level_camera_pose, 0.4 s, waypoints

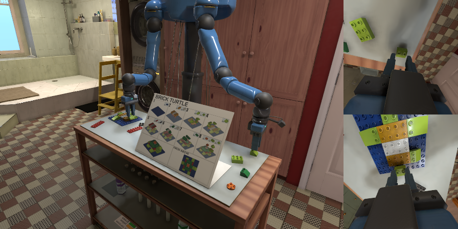R -261 488 1261, 0 100 0, 72 0 70, 24. L 399 497 873, 0 100 0, 58 0 82, 30. Base. Camera 554, 0 36 93, 100 0 0
R435622565500600500572500570024 L600624468500600500558500582030 B500500500

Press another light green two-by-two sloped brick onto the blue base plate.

R434626566500600500571500570014 L600624468500600500557500582030 B500501500
